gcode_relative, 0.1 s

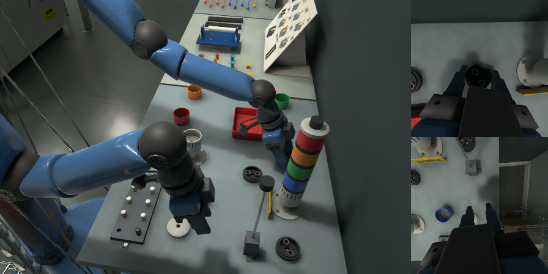R 521 -230 952, 29 1 -96, 5 -100 0, 28. L 742 61 852, 47 -14 -87, -29 -96 0, 55. Base. Camera 544 -560 1503, -5 72 -69, 100 9 2

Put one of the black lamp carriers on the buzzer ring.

T1 G91 G1 X-18.5 Y5.7 Z-3.5 A0.0 B0.0 C3.0 S28.4
T2 G91 G1 X-10.9 Y0.6 Z8.4 A0.0 B0.1 C2.8 S49.0
